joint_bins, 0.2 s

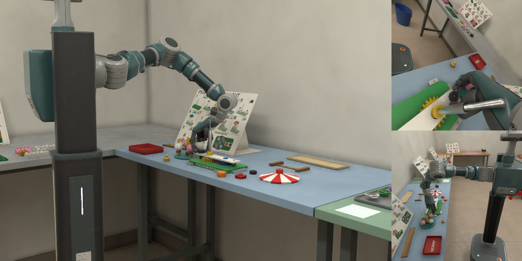R joints 114 51 111 92 76 87 5, 158 -564 54, 0 -1 -100, 76 65 0, 29, tips 15 25 124, 24 69 125, 7 69 125, -10 40 64, -22 40 57. Torso joints 655. Base. Camera -1556 307 424, 89 -44 -15, -44 -90 0

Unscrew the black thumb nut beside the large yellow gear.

128 128 128 128 128 128 128 68 128 130 128 128 125 128 128 126 128 128 129 129 129 127 130 128 128 128 128
